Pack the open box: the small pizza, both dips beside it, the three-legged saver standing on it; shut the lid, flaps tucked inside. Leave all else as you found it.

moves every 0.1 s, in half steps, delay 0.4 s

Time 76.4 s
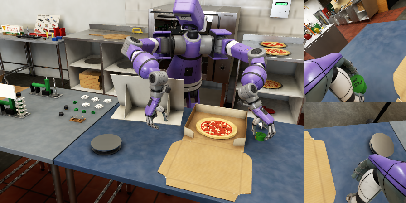C524 R512654538549586512420550468040t515519624i523574626m506575625r490540566e474577604 L632663530500600499422501563040t515484624i524429625m507429625r490459559e646590610

L483500618504476499500e524490519
L483500620504476499500
L483498618502478501500
L485498620502476501500
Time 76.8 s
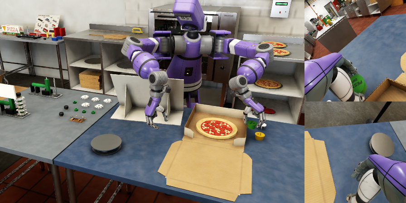C524 R512654538549586512420550468040t515519624i523574626m506575625r490540566e474577604 L629660554500600498413501550040t515484624i524429625m507429625r490458556e657586617

L483498618504476501500e501490502
L483500609504478501500e493480496
L490500570502486499500e491484494
L498500524t502488499r500499500
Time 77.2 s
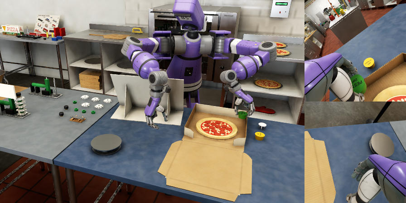C524 R512654538549586512420550468040t515519624i523574626m506575625r490540566e474577604 L625660580500600499406500534040t515484624i524429625m507429625r490458556e663585622

hold
hold
L499530502502500501500
L499558502
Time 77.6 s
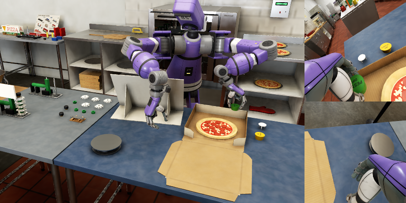C524 R512653538549586512420550468040t515519624i523574626m506575625r490540566e474577604 L622659601500600498402500520040t515484624i524429625m507429625r490458556e663583622

L500562500
L501550498
L501540498
L500532500
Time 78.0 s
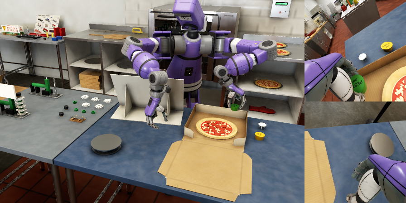C524 R512653538549586512420550468040t515519624i523574626m506575625r490540566e474577604 L622661602500600500402500520040t516484625i524429625m506429625r490457556e662584621

L499528502
L500522500
L500512500
hold
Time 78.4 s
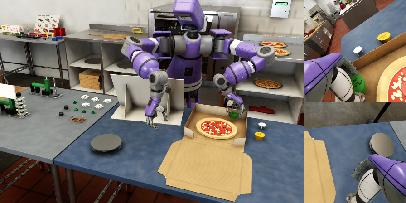C524 R512654538549586512420550468040t515519624i523574626m506575625r490540566e474577604 L622673601500600500402500520040t516484625i524429625m506429625r490457556e660591620

L500500500
hold
Lt500490499i499505499m500504499
Lt500497500i500502500m500502500
